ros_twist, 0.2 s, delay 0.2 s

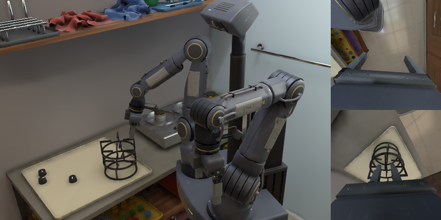R 298 -358 996, 24 -5 -97, 21 98 0, 27. L 217 307 1168, 0 0 -100, 0 100 0, 110. Base. Camera 531 1015 1781, -25 -86 -44, -95 30 -5

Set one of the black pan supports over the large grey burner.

right_twist: {linear: {x: 0.000, y: -0.002, z: -0.038}, angular: {x: 0.00, y: 0.00, z: 0.00}}
right_gripper: {position: 0.027}
left_twist: {linear: {x: 0.002, y: -0.001, z: 0.000}, angular: {x: 0.00, y: 0.00, z: 0.00}}
left_gripper: {position: 0.110}
cmd_vel: {linear: {x: 0.000, y: 0.000}, angular: {z: 0.00}}
